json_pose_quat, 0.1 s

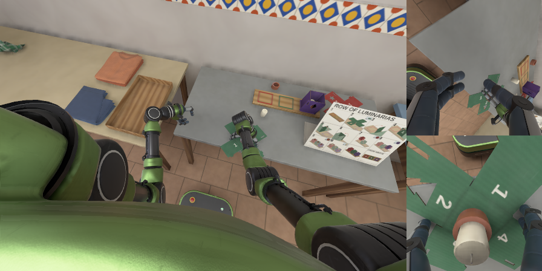R 555 -125 8, 0 0 -100, 5 100 0, 126, tips 0 -86 139, 12 84 141, -12 84 140. L 536 230 169, 38 -35 -85, 67 -54 52, 33, tips 0 25 145, 12 -25 146, -12 -25 147. Base. Camera 93 18 908, 43 12 -90, 27 -96 0
{"right": {"position": [0.555, -0.125, 0.008], "rotation": [0.000, -0.027, -1.000, -0.002], "gripper": 0.126, "thumb": [0.000, -0.086, 0.139], "index": [0.012, 0.084, 0.141], "middle": [-0.012, 0.084, 0.140]}, "left": {"position": [0.536, 0.230, 0.169], "rotation": [0.250, 0.870, 0.412, 0.100], "gripper": 0.033, "thumb": [0.000, 0.025, 0.145], "index": [0.012, -0.025, 0.146], "middle": [-0.012, -0.025, 0.147]}, "base": [0.000, 0.000, 0.000]}

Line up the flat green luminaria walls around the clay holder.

{"right": {"position": [0.555, -0.136, 0.004], "rotation": [-0.001, -0.067, -0.998, 0.002], "thumb": [0.000, -0.084, 0.140], "index": [0.012, 0.079, 0.143], "middle": [-0.012, 0.082, 0.141]}, "left": {"thumb": [0.000, 0.025, 0.146], "index": [0.012, -0.025, 0.147]}}
